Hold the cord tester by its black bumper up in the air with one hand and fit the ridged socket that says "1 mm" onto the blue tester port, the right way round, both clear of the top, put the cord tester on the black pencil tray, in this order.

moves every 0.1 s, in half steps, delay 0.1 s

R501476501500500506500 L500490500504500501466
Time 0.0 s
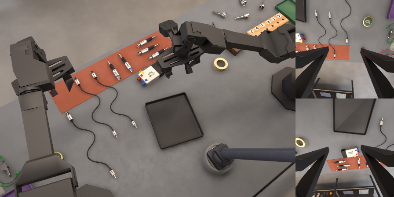C562 R538687372502600500415501447066 L446673340500600499415500448066

R500482506500506506500 L500494500506500503500
R496494516497514506500 L500502500508500503500
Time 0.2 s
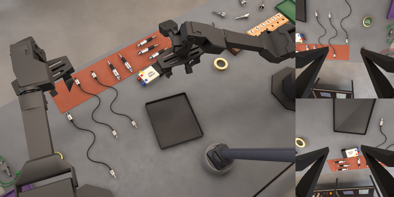C562 R538687372502600500415501447066 L446673340500600499415500447062

R490508527496526504500 L499518501511500506500
R486518540496538504500 L496534504513498507500
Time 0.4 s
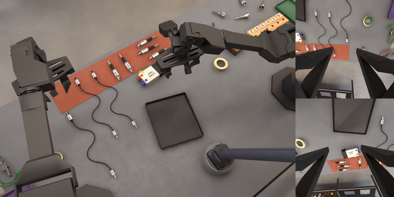C562 R537689373502600499412501452066 L446675341500600500415500447039

R483520548496546504500 L493550507511498508500
R480526551496550504500 L490566513508498508500
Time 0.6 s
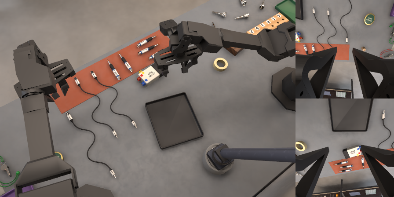C562 R536691375502600499409501459066 L445678341498600501415499447032

R480528551496550504500 L489572514508500508500
R479532552496552504500 L490572516508500508500
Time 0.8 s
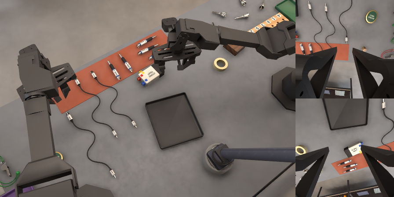C562 R535693379501600497404500472066 L445684342496600503415499447032

R477534551494552503500 L492574514507498507500
R476532552494552503500 L492572514507498507500
